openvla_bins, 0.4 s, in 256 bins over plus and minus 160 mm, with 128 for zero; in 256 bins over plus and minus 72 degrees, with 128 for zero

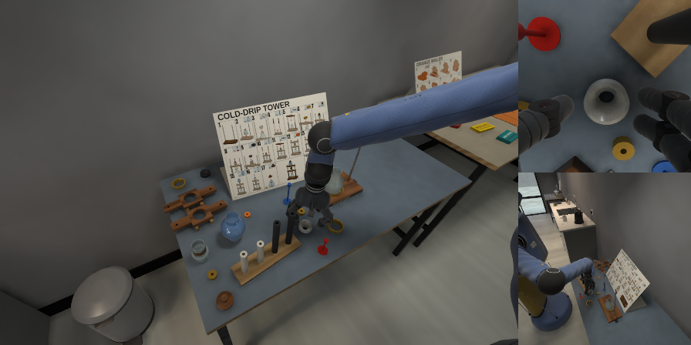R 174 179 862, 1 73 68, -95 -20 22, 61, tips 0 -42 177, 15 41 178, -15 41 178. Base. Head -10 43. Camera 773, 0 -73 -69

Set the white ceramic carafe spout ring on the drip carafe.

128 139 139 128 128 128 101 128 128 128 128 128 128 128 128 128 128 128 128 128 128
